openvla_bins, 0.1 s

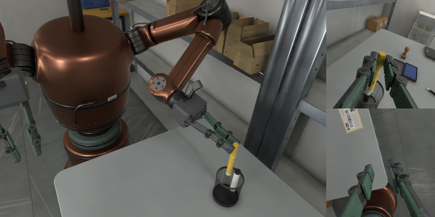R -315 94 547, 7 87 48, -87 28 -40, 31. L 182 96 655, 70 61 -38, -69 42 -59, 16. Camera 1412, 0 -81 -59

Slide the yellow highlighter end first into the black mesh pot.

128 128 128 128 128 128 57 128 138 136 128 128 128 14
